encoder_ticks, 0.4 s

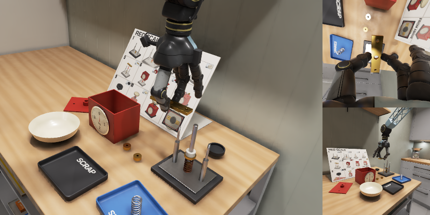R joints 38 34 6 94 -4 50 -14, 658 -390 203, 4 -1 -100, 96 -29 4, 22, tips 0 -24 175, 30 97 176, 0 21 178, -30 95 176. Torso joints 517. Camera 72 -541 514, 84 25 -49, 34 -94 9
2480,2434,2121,3117,2006,2620,1893,22,0,-24,175,30,97,176,0,21,178,-30,95,176,517

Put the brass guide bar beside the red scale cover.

2413,2437,2161,3142,1965,2597,1907,7,0,-11,171,30,97,176,0,1,170,-30,95,177,517
